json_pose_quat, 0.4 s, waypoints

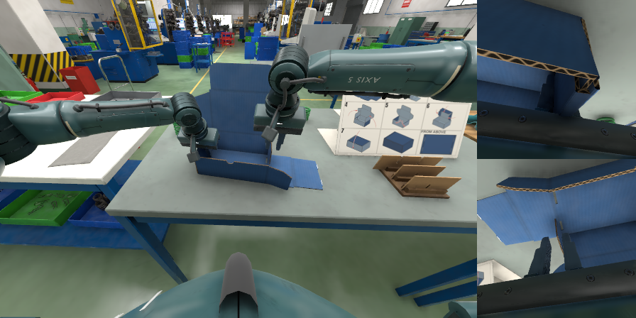R 484 -98 102, 29 -5 -95, 18 98 0, 19. L 549 110 20, 39 -6 -92, 18 98 1, 9. Base. Head 0 40. Camera 112 0 363, 76 0 -65, 0 -100 0
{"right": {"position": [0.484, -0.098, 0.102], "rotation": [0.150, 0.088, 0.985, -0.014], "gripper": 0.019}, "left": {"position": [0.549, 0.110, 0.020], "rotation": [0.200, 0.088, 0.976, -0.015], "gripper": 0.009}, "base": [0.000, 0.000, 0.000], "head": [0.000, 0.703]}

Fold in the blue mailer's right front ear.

{"right": {"position": [0.398, -0.095, 0.091], "rotation": [0.116, 0.101, 0.987, -0.040], "gripper": 0.000}, "left": {"position": [0.551, 0.109, 0.009], "rotation": [0.209, 0.084, 0.974, -0.012], "gripper": 0.000}}
